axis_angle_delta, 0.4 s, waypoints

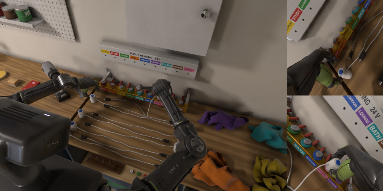R 676 -150 121, 19 -7 -98, 96 23 17, 27, tips 14 25 124, 24 67 125, 6 67 124, -10 43 56, -22 42 50. L 591 243 78, 20 10 -98, -90 41 -14, 51, tips 15 -14 124, 24 -80 125, 6 -80 125, -10 -40 66, -21 -39 59. Base. Camera -59 -299 875, 66 22 -72, 33 -94 1

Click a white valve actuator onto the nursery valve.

right position: 0.1 -0.2 -0.9; rotation: -0.31 0.95 -0.03 1.2; gripper: 1.3; thumb: 0.4 2.9 -1.0; index: -0.2 -1.5 -0.4; middle: 0.0 -1.4 -0.4; ring: 0.0 -0.1 0.0; little: 0.1 -0.1 0.1
left position: 0.3 0.0 -0.1; rotation: 0.15 0.98 -0.09 0.1; thumb: 0.0 0.0 0.0; index: -0.1 0.0 0.0; middle: 0.0 0.0 0.0; ring: 0.0 0.0 -0.1; little: 0.0 0.0 0.0
base: 0.0 0.0 0.0
